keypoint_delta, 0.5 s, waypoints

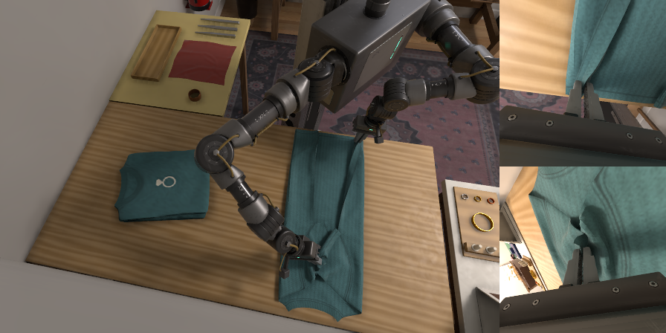R 195 981 147, 64 74 -21, -73 67 14, 4. L 418 988 625, -10 99 2, -98 -10 19, 6. Base. Camera 1016, -2 89 46, 100 3 0

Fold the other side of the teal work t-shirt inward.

R489484504520485496467528507 L500493501455491506517504495 B500500500
